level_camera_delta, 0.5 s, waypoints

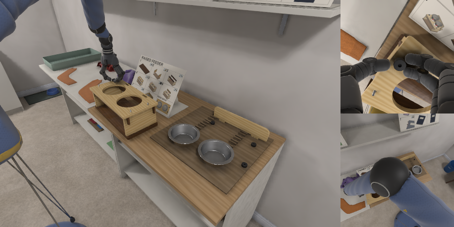R -370 529 1167, 0 100 0, 96 0 -27, 26, tips 0 -25 159, 15 24 160, -15 23 160. Base. Camera 685, 0 56 83, 100 0 0

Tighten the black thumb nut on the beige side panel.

R501500498500414500490t500505500i500495500m500495500 B500500500
